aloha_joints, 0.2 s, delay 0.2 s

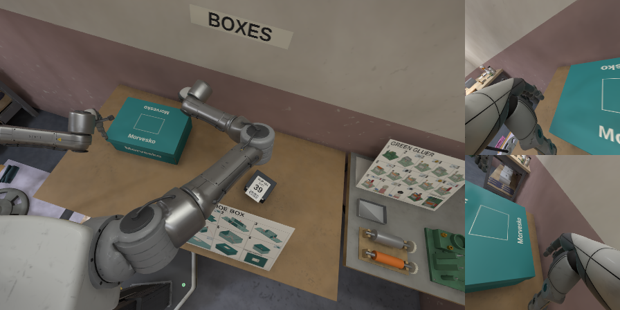R joints 57 60 -73 95 61 -37 19, 717 -282 215, 6 -5 -100, 80 60 2, 65, tips 9 -5 134, 16 105 135, 6 47 80, -11 44 71. L joints 64 40 -89 112 30 -93 124, 615 102 205, 6 0 -100, -87 -49 -5, 92, tips 10 3 134, 25 -105 136, 7 -104 136, -11 -105 132. Torso joints 869. Base. Camera 29 -375 1062, 44 -11 -89, -7 -99 9
[1.118, 0.695, -1.555, 1.963, 0.519, -1.623, 2.164, 0.88, 0.010, 0.003, 0.134, 0.025, -0.105, 0.136, 0.007, -0.104, 0.136, -0.011, -0.105, 0.132, 0.995, 1.044, -1.281, 1.653, 1.058, -0.645, 0.328, 0.63, 0.009, -0.005, 0.134, 0.016, 0.105, 0.135, 0.006, 0.047, 0.080, -0.011, 0.044, 0.071, 0.869, 0.000, 0.000, 0.000]

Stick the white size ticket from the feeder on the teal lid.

[1.117, 0.695, -1.556, 1.960, 0.517, -1.620, 2.163, 0.88, 0.010, 0.004, 0.134, 0.025, -0.105, 0.136, 0.007, -0.105, 0.136, -0.011, -0.105, 0.132, 1.036, 1.215, -1.369, 1.786, 1.311, -0.626, -0.101, 0.40, 0.013, 0.012, 0.134, 0.017, 0.087, 0.135, 0.006, 0.047, 0.080, -0.011, 0.044, 0.072, 0.870, 0.000, 0.000, 0.000]
